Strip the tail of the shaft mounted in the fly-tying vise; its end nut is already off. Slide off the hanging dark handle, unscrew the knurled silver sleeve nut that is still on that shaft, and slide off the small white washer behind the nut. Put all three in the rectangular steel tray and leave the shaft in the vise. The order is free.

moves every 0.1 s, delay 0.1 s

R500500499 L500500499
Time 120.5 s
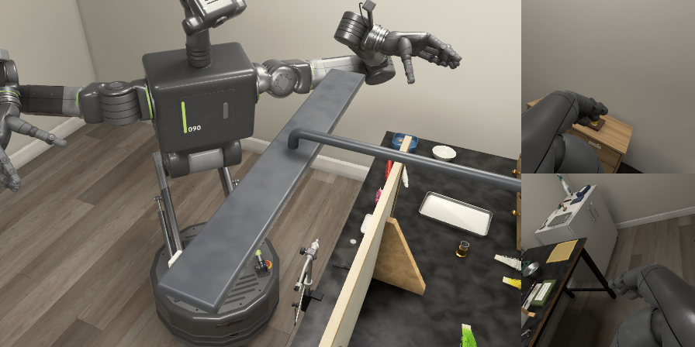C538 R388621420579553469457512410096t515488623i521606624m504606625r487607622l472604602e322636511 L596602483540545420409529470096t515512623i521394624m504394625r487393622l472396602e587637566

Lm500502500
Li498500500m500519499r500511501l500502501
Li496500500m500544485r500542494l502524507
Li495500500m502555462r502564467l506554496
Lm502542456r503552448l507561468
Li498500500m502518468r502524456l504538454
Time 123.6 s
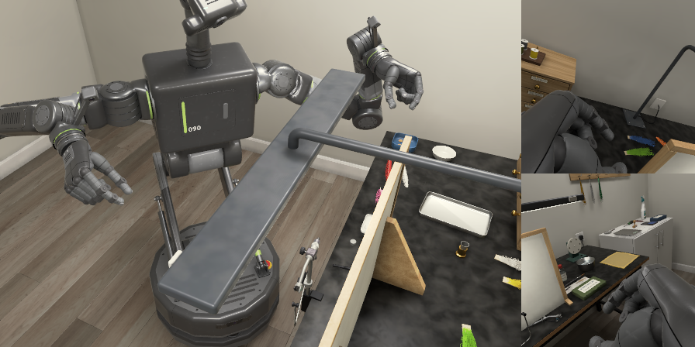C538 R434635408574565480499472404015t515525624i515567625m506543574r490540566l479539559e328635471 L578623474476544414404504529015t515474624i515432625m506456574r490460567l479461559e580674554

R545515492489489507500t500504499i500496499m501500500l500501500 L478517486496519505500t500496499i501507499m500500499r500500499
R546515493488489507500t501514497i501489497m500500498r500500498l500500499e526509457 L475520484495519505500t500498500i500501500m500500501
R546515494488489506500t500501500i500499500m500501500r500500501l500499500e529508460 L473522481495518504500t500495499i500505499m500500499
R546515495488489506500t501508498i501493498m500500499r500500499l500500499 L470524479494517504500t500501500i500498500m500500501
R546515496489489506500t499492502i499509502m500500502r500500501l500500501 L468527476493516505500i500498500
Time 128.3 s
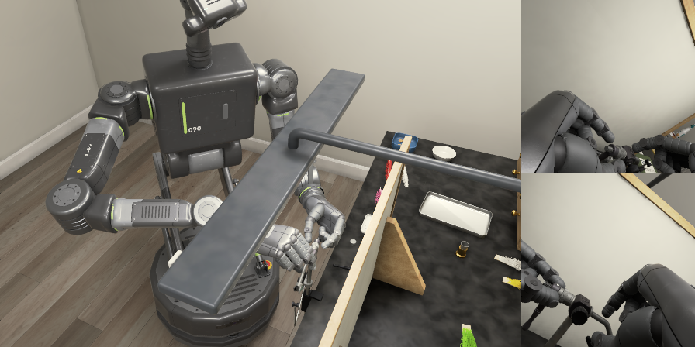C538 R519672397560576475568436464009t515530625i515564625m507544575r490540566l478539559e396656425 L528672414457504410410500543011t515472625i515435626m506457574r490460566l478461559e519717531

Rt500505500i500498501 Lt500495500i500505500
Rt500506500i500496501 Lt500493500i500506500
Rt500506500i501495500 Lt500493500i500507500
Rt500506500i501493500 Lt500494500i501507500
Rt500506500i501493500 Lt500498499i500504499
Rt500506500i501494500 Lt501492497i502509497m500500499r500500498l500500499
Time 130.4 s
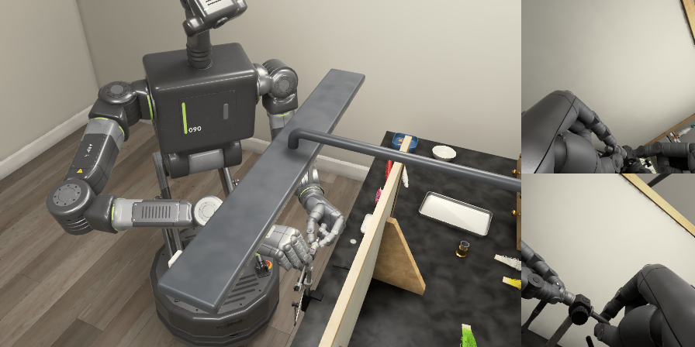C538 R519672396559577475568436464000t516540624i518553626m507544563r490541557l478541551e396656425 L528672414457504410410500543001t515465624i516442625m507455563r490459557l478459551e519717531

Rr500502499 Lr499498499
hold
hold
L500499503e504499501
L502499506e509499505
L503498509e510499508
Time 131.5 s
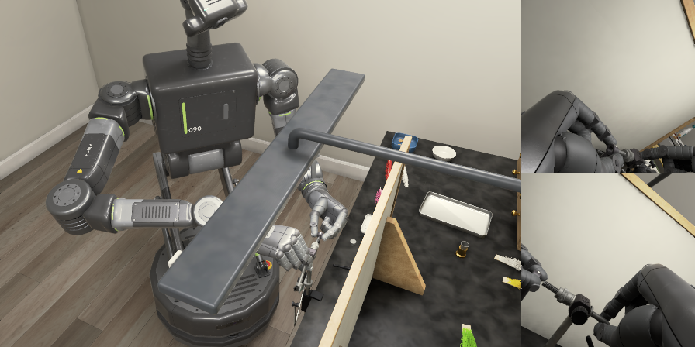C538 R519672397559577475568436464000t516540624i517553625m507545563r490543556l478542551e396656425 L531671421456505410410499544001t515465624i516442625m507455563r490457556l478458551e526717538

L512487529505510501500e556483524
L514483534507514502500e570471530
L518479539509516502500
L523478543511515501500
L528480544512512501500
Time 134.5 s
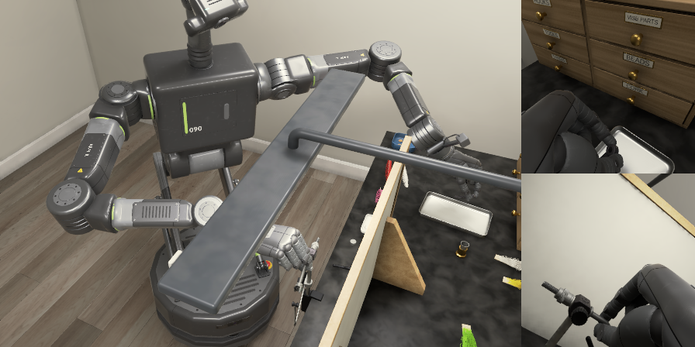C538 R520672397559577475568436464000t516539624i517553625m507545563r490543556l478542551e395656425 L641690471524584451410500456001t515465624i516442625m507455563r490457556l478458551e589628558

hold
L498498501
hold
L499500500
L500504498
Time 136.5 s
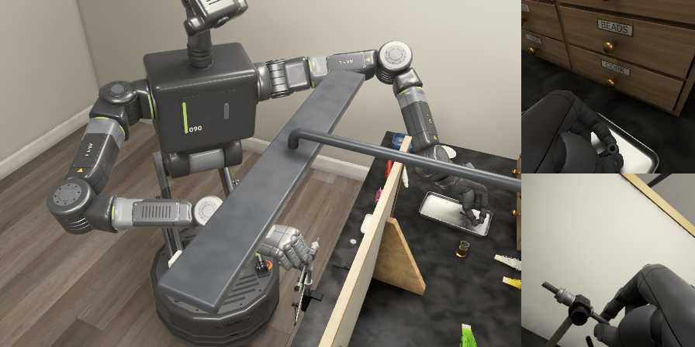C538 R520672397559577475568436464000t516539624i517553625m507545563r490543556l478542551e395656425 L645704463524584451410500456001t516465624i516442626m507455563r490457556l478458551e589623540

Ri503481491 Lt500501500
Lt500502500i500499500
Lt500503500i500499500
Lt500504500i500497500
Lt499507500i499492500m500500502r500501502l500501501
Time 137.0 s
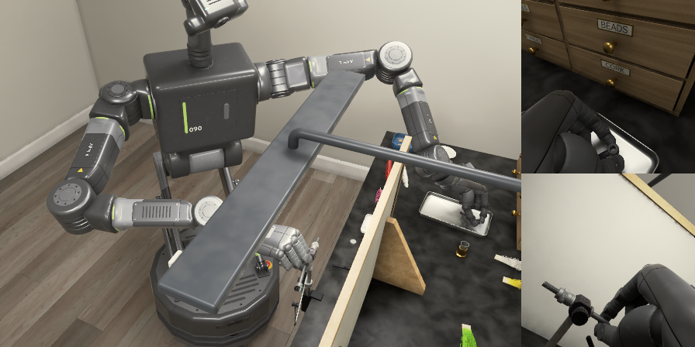C538 R520672397559577475568436464000t516540624i517552625m507545563r490543556l478542551e396656425 L645704463524584451410500456005t516468624i516440626m507455563r490457556l478458551e589623540

Lt499507500i499492499m500501507r500502506l501502505
Lt499507500i499492499m500501505r500501504l500501504
Lt499505500m500501507r500503504l500501503
Lt498504500i499500500m500500505r500502504l501502503
Lt499500501i500502501m500500505r500501505l501501505
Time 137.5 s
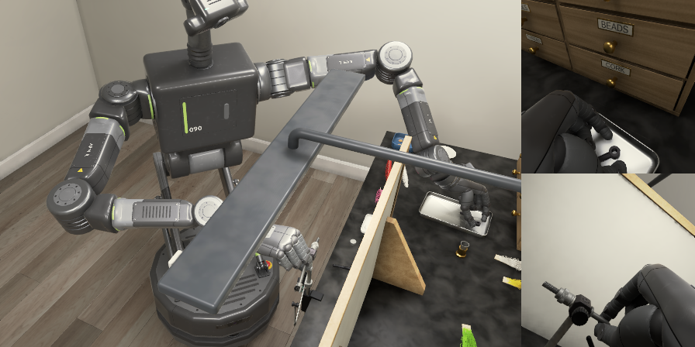C538 R520672397559577475568436464000t516540624i517552625m507545563r490543556l478542551e396656425 L645704463524584451410500456016t516475624i515430625m507457571r490461562l478461556e589623540

Lt499498501l501500504
Lt500498500i501501500
L498493502t500489498i501510498m500500499r500499499l500499499
L497484504t499499500i500502500m500500501r500500501l501500500
L495473508499501499500r500500501l501500500
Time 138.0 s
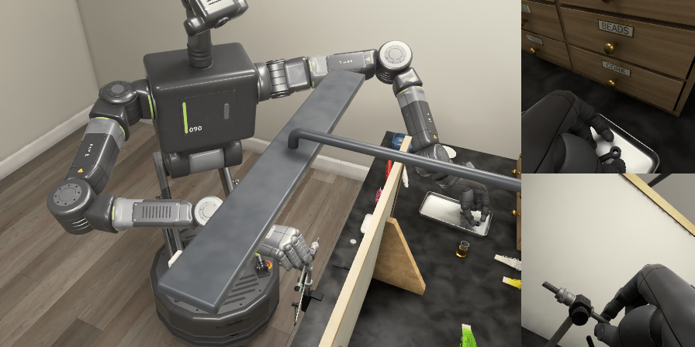C538 R520672397559577475568436464000t516540624i517552625m507545563r490543556l478542551e395656425 L645702464524584451410500456006t515468624i516437624m507456573r490460565l479461559e589623542

L491466512497504498500r500500501l500500501
L485467515495508496500t500502500
L477474514492512495500i500499500
L471481511490515495500e485575558
L468483509489516494500
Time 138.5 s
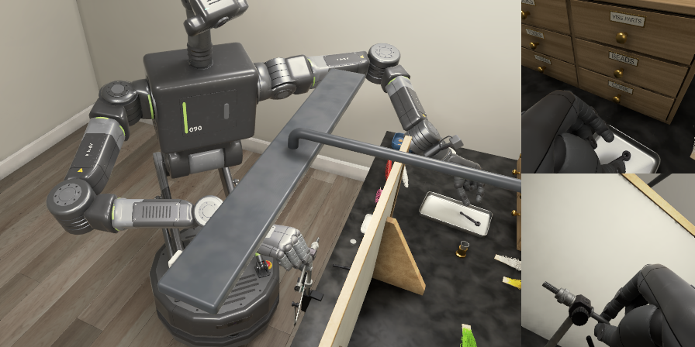C538 R520672397559577475568436464000t515540624i517552625m507545563r490543556l478542551e396656425 L636688469520577439404501471012t515473624i515434625m507456575r490460566l478461560e586642568

L467483509490516493500
L465482506490517493500
L464483505490517494500
L463484504490516494500e476523523
L461484502490516494500
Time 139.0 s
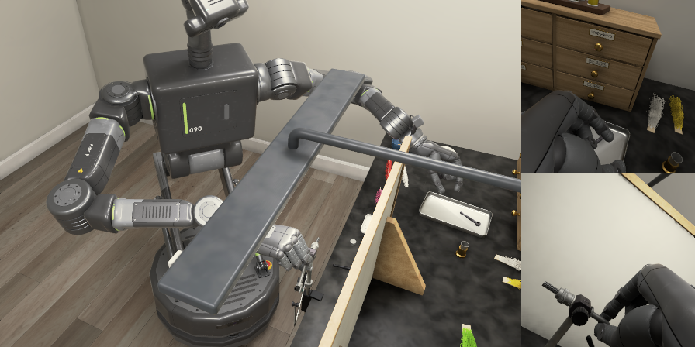C538 R520672397559577475568436464000t515540624i517552625m507545563r490543556l478542551e396656424 L618680471508564423400509498012t515473624i515434625m507456575r490460566l478461560e573665584

L461484500490516494500
L459484498490517494500
Rt501522491i503482492 L459484496490516494500
L457485494490516494500e487505512
L456484493490516494500e490502509
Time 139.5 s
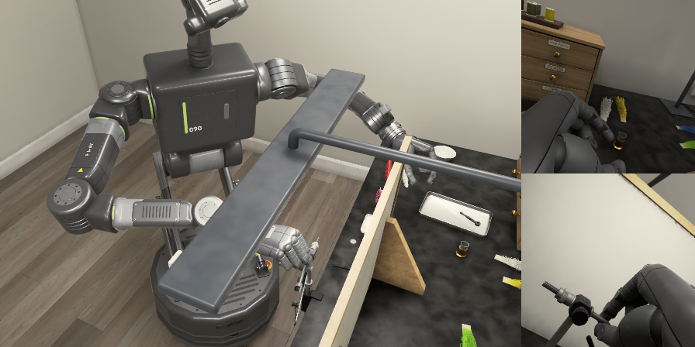C538 R520672397559577475568436464000t516540624i518552625m507545563r490543556l478542551e396656425 L597672469491550414405522523012t515473624i515434625m507456575r490460566l478461560e563671592

L455485491490516493500e493503506
L454485489490516493500
L453487486490515493500
L452487483489515493500
L451489480488514494500
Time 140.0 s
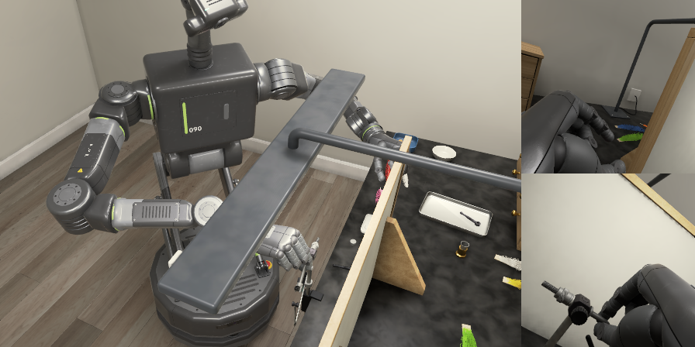C538 R519672397559577475568436464000t516540624i519552625m507545563r490543556l478542551e396656424 L573665462472537411418539542012t515473624i515434625m507456575r490460566l478461560e561676591

L451491477488513494500
L452494474488512494500
L454497471488510493500
L456501468487508494500
L459505465487506495500
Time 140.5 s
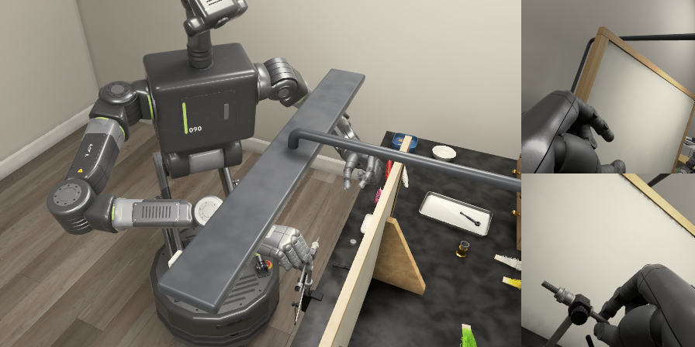C538 R520672397559577475568436464000t516540624i519552625m507545563r490543556l478542551e396656424 L549663448459521412432557546012t515473624i515434625m507456575r490460566l478461560e556695574

Rt501522490 L463510461488504495500
L467515458489502496500
L472518456490500497500
L477518456491499498500
L480514458493499499500
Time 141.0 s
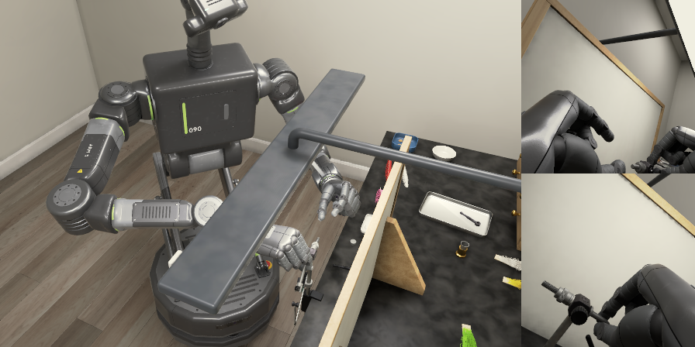C538 R519672396559577475568436464000t517540624i519552625m507545563r490543556l478542551e396656424 L534669426457506410437569535012t515473624i515434625m507456575r490460566l478461560e537713549

L482507465
L486502473
L490500482
Rt502522491 L493500488
L495499492
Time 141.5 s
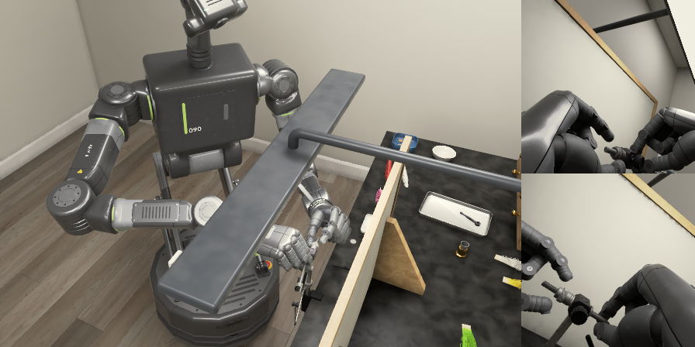C538 R519672396559577475568436464000t517540624i519552625m507545563r490543556l478542551e396656425 L527672413457504410437570533012t515473624i515434625m507456575r490460566l478461560e530716536

L497499495
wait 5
L499498502
hold
hold
L499498501t500499500
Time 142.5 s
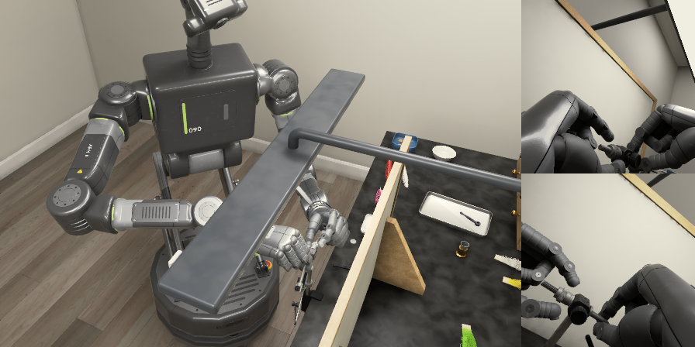C538 R519672396559577475568436464000t517540624i519552625m507545563r490543556l478542551e396656424 L527672411457504410437570533012t515473624i515434625m507456575r490460566l478461560e529716535

Lt500495500i500505500
hold
Lt500495500i500505500
Lt500496500i500505500
Lt500501500i500505500
Li501505500
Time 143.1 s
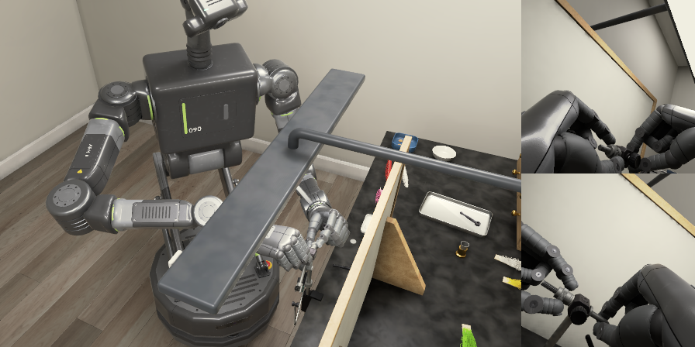C538 R519672396559577475568436464000t517540624i519552625m507545563r490543556l478542551e396656424 L526672411457504410437570533005t515468625i515440626m507456575r490460566l478461560e529716535

Lt501494498i501505498m500500499
Lt501487497i502510496m500500497r500500497l501500498
Lt502481494i503516493
Lm500500497r500500497l501500497
Li502516494m500500497r500500497l501500497
Lm500500497r500500497
Lm500500497r500500497l500500498
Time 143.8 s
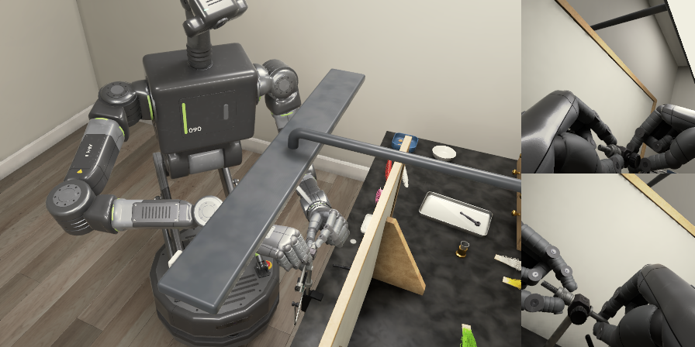C538 R519672396559576475568436464000t517540624i519552625m507545563r490543556l478542551e396656424 L526672411457504410437570533003t515467624i516442625m507456570r490460562l479460556e529716535

Rt502522490 Lm500500497r500500497l500500498
hold
L500499501500500501500m500500497r500499497l500499498
L499499501504499508500
L499499501508499517500m500500497l500499498
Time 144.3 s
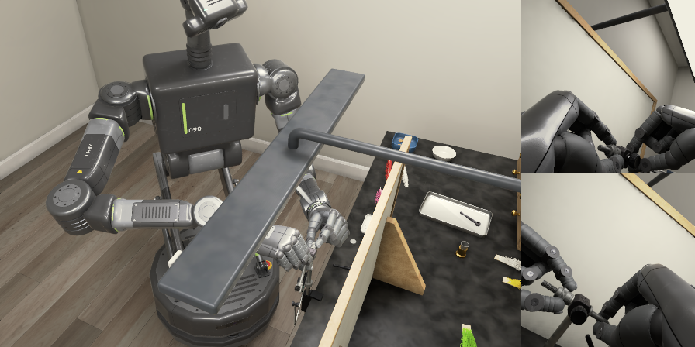C538 R519672396559577475568436464000t517540624i519552625m507545563r490543556l478542551e396656424 L526672411457504410434567534003t515467624i516442625m507456566r490459558l478460553e528716534

L500499501514499528500e478503496
L500499501517498536500m500499498r500499499l500499499e472503491
L499499501519498539500
L498499501517499536500e485500483
L498499501511499522500r499499499
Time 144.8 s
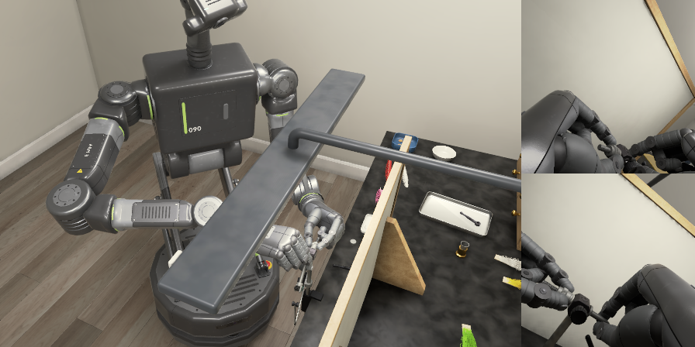C538 R519672396559577475568436464000t518540624i519552625m507545563r490543556l478542551e396656425 L526672411457503410410509543003t515466624i516441625m507455563r490458557l478458551e516717530

hold
L499498501501500501500
hold
hold
hold
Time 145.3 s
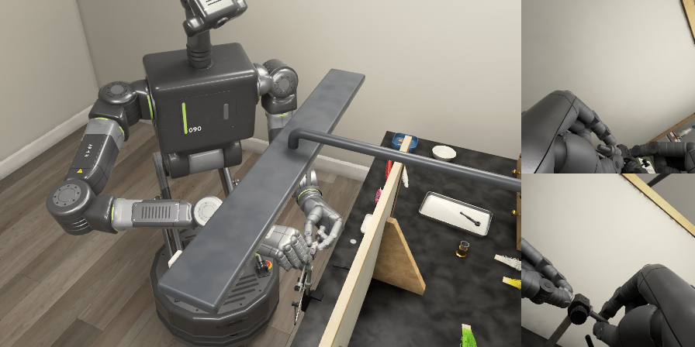C538 R519672396559577475568436464000t518540624i519552625m507545563r490543556l478542551e396656425 L527672411457504410410500543003t515466624i516441625m507455563r490458556l478458551e515717528

hold
Lt501489497i502512496r500499500e509499501
Lt500497499i500503499r500499500
Lt500501500i500499500r500501500e512499501
L499500501t500501500i500499500r500501500
L499504501t500502500i500499500e510499504
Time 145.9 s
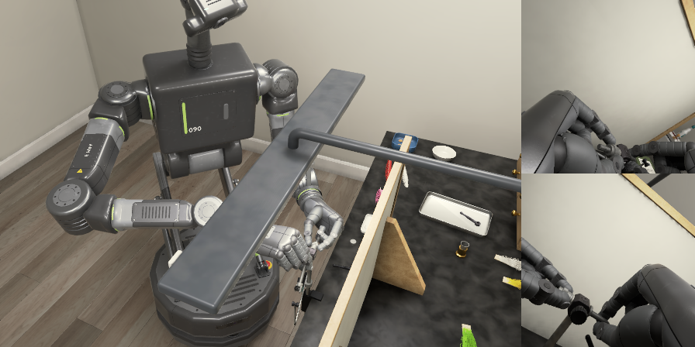C538 R519672396559577475568436464000t518540624i519552625m507545563r490543556l478542551e396656425 L527672411457504410410500543005t515468624i516439626m507455563r490458556l478458551e519717529

L500508501t500502500i500498500e509499506
L503508500t500503500i499497500e512499505
L507502498t500502500m500500501r500500501l500500501e516497500
L505487498m500502504r500500503e524494492
L500475500m500501503r500501503l501503503e524492487
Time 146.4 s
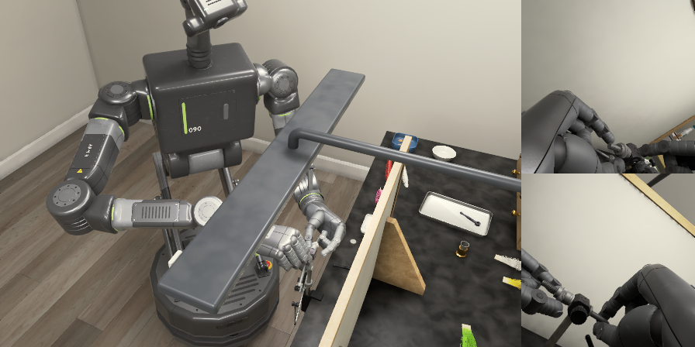C538 R519672396559577475568436464000t518540624i519552625m507545563r490543556l478542551e396656425 L528674410457504410410500543012t513473624i515436626m507455564r490458557l478458552e527715530

L491478505l501503503e515495491
L486493508m500500502r500500502l501502503e506498500
L488512507r500500502e498502511
Rt503522490 L497521503m499502504l501500502
L507518498m499502504r500500502
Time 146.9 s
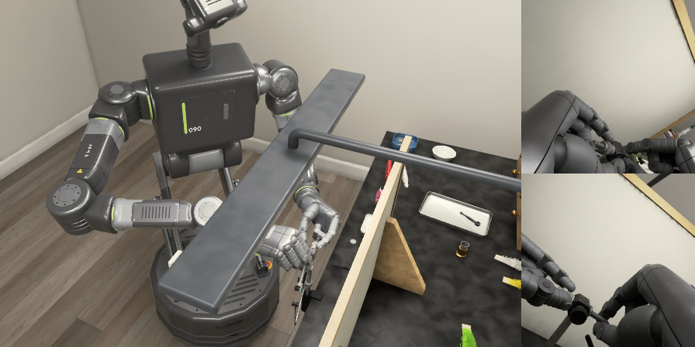C538 R519672396559577475568436464000t518540624i519552625m507545563r490543556l478542551e396656425 L525673412458504410409500542011t515471624i515433626m507457568r490459561l479461556e530715532

L512505495i501503499r500500502l500500502
L510486496m500500502r500500502l500500502
L502475499m500499502r500500502
L492478504r500500502l500500502
L486493507r500500502
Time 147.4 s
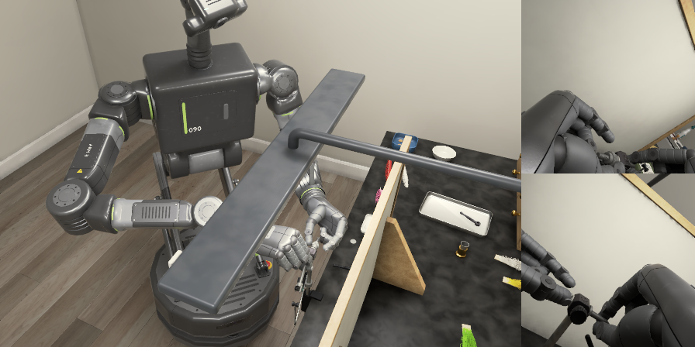C538 R519672396559577475568436464000t518540624i519552625m507545563r490543556l478542551e396656425 L527668411457504410410500543010t515472624i516435625m506458572r490459564l479461559e533713528

L488512507m500499501e491505510
L496522504m500499501r500501501
L507518499m500499501
L512504495i499503499m500499501
L511485495
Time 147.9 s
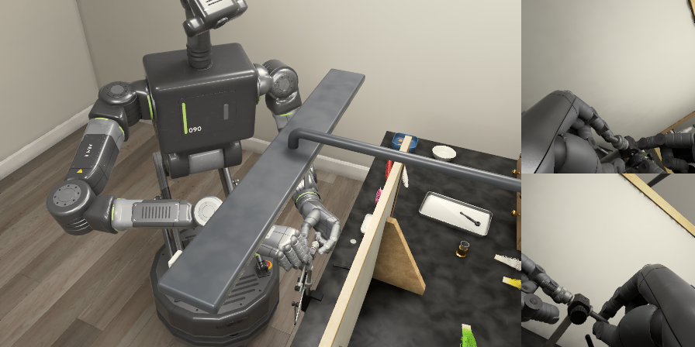C538 R519672396559577475568436464000t518540624i519552625m507545563r490543556l478542551e396656425 L527675411457504410410500543010t515471624i515435625m506457573r490460566l478461560e531715532

L503475499
L492478504
L486492507
L488512507e490504511
L496522504
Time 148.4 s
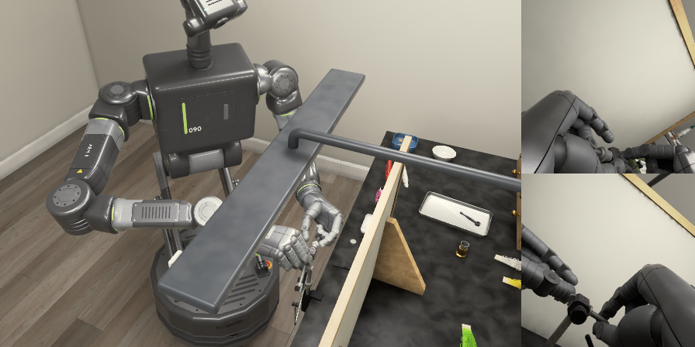C538 R519672396559577475568436464000t518540624i519552625m507545563r490543556l478542551e396656425 L525670412457504410410500543010t515471624i515435625m506456574r490460566l478461560e531714530

L507518499
L512505495
L510486495i500501500
L502475499
L492478504
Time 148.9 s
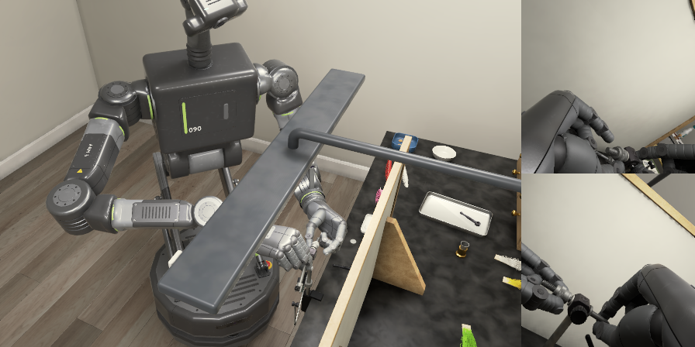C538 R519672396559577475568436464000t518540624i519552625m507545563r490543556l478542551e396656425 L528670411457504410410500543013t514474625i515435625m506456574r490460566l478461560e533713529

L486493507e495502498
L488512507
L496521504
L507517499
L512505495
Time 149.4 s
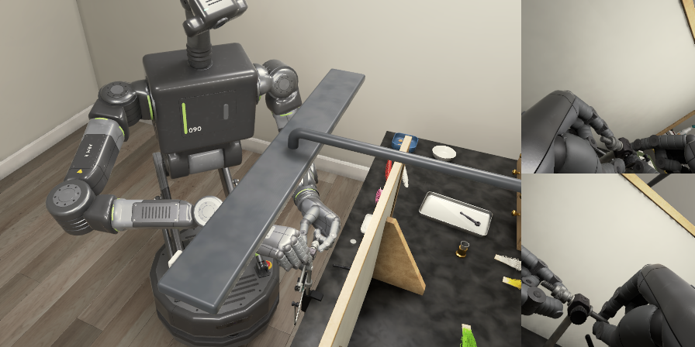C538 R519672396559577475568436464000t518540624i519552625m507545563r490543556l478542551e396656425 L526675412457504410410500543011t515471624i515434625m506456574r490460566l478461560e530715533

L511486495
L502476499
L492478504
L486492507e495501499
L488511507
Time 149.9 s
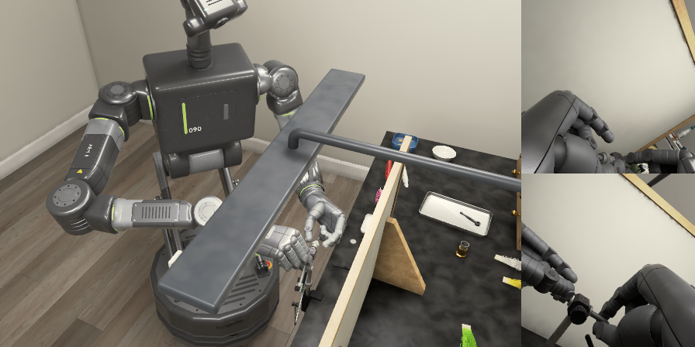C538 R519672396559577475568436464000t518540624i519552625m507545563r490543556l478542551e396656425 L526669412457504410410500543011t515471624i515435625m506456574r490460566l478461560e533714529

L496522504
L507518499e495503509
L512505495e504499499
L510485495
L502475499
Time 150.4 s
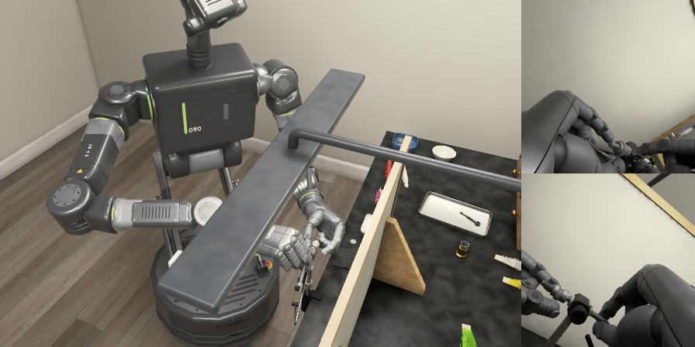C538 R519672396559577475568436464000t518540624i519552625m507545563r490543556l478542551e396656425 L528673411457504410410500543012t514472624i515435625m506456574r490460566l478461560e532714531

L492478504
L487493507
L491512506
L499522503
L503518500
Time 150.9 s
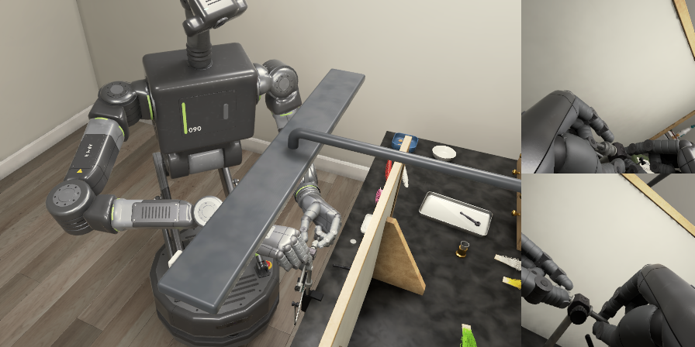C538 R519672396559577475568436464000t518540624i519552625m507545563r490543556l478542551e396656425 L526673413457504410410500543011t515471624i515434626m506456574r490460566l478461560e529715532

hold
L500499501
hold
hold
L504497499
L509495498
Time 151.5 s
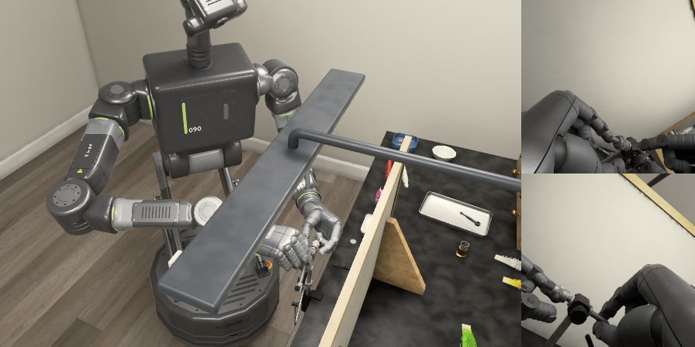C538 R519672396559576475568436464000t518540624i519552625m507545563r490543556l478542551e396656425 L527675412457504410410500543010t515471624i515435625m506456574r490460566l478461560e529715533

L508484498e516494490
L501475500
L492478504
L486493508
Rt501522491 L487512507
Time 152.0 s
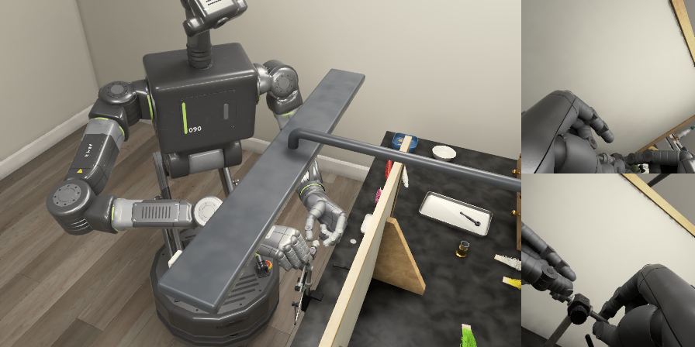C538 R519672396559577475568436464000t518540624i519552625m507545563r490543556l478542551e396656425 L526669413457504410410500543011t515471624i515435625m506456574r490460566l478461560e532714530

L495521504
L507518498
L512505495
L511486495e518493489
L503475499
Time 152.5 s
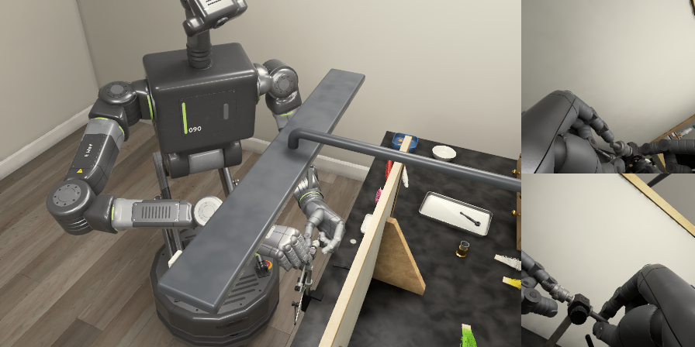C538 R519672396560576475568436464000t518540624i519552625m507545563r490543556l478542551e396656425 L529673412457504410410500543012t514472624i515435625m506456574r490460566l478461560e533714532

L492478504t501499500
L486492508t502496500
L488512507t501499500
L496521504
L507518498
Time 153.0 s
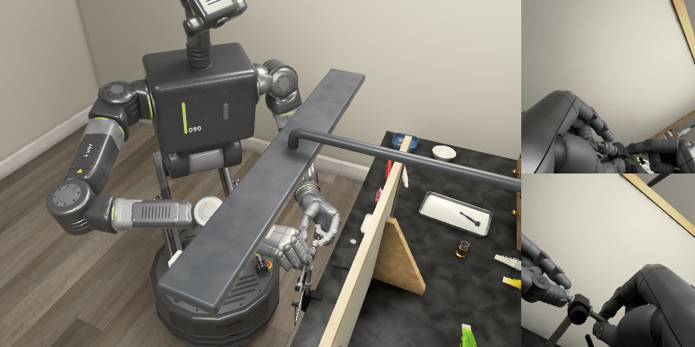C538 R519672396560576475568436464000t518540624i519552625m507545563r490543556l478542551e396656425 L526673414458504410409500542011t515471624i515433626m506456574r490460566l478461560e530715533

L512505495
L510486495e517494489
L502475499
L492478504t501499500
L486492508t501497499
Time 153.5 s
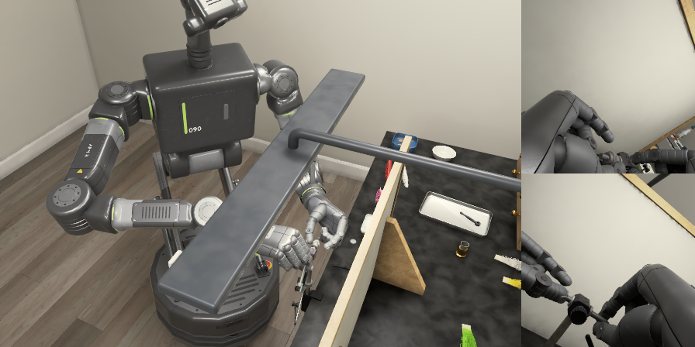C538 R519672396559577475568436464000t518540624i519552625m507545563r490543556l478542551e396656425 L528668412457504410410500543011t515472625i515435625m506456574r490460566l478461560e534713529

L488511507t500499500
L496522503
L507519498
L512505495
L511485496e518493489
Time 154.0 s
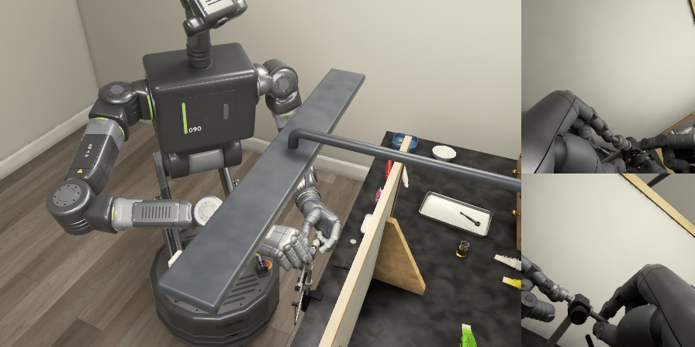C538 R519672396560576475568436464000t518540624i519552625m507545563r490543556l478542551e396656425 L528675412457504410410500543011t515471624i515435625m506456574r490460566l478461560e531715533

L503475499
L492478504
L486492507t502496499
L488512507t501499500
L496522504
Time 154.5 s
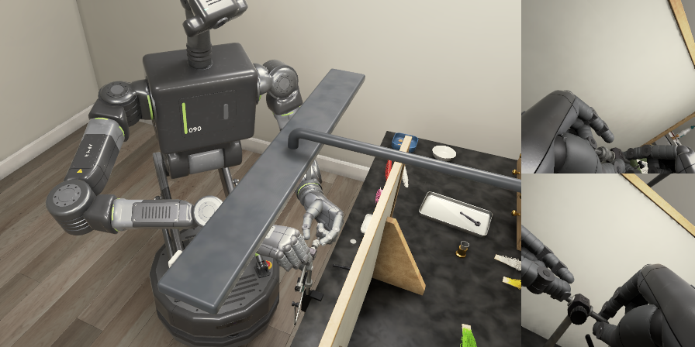C538 R519672396560576475568436464000t518540624i519552625m507545563r490543556l478542551e396656425 L525670414457504410410500543010t515471624i515435625m506456574r490460566l478461560e531714531

L507518499
L512504495
L510486495e518493489
L502475499
L492478504
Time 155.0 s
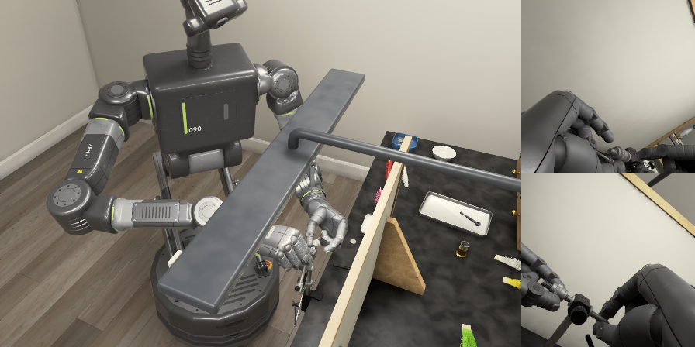C538 R519672396559577475568436464000t518540624i519552625m507545563r490543556l478542551e396656425 L529670412457504410410500543013t514474625i515435625m506456574r490460566l478461560e535713531

L486492507t501497499
L488511507
L496522504
L507518498
L513505495
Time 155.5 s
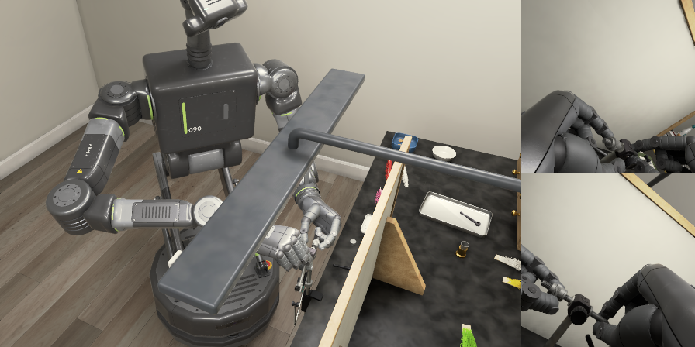C538 R519672396560576475568436464000t518540624i519552625m507545563r490543556l478542551e396656425 L526675414457504410410500543011t515471624i515434625m506456574r490460566l478461560e531715534

L511486495
L502476499e514493485
L492478504e505497489
L486492508
L487511507
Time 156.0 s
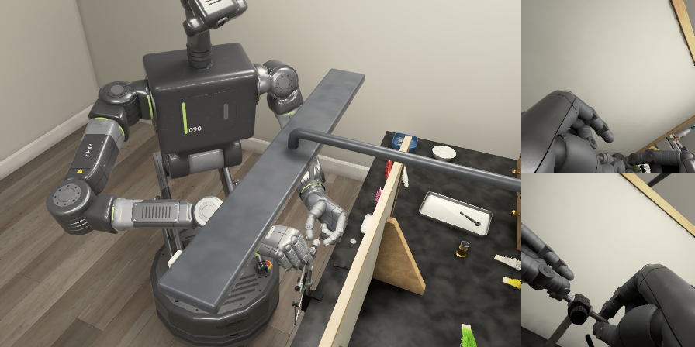C538 R519672396559577475568436464000t518540624i519552625m507545563r490543556l478542551e396656425 L527669413457504410410500543011t515471624i515435625m506456574r490460566l478461560e534714530

L496522504
L507518498
L512505495
L510485495
Rt503522490 L502476499e514493485
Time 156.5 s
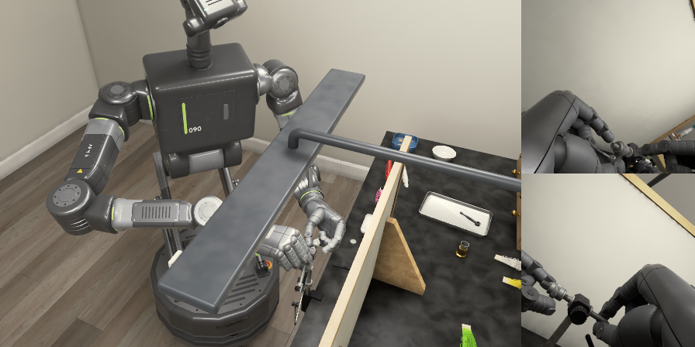C538 R519672396559577475568436464000t518540624i519552625m507545563r490543556l478542551e396656425 L529673412457504410410500543012t514473624i515435625m506456574r490460566l478461560e534714532

L492479504e505497490
L487493508e494502499
L491511506e489505509
L500522502
L503518500
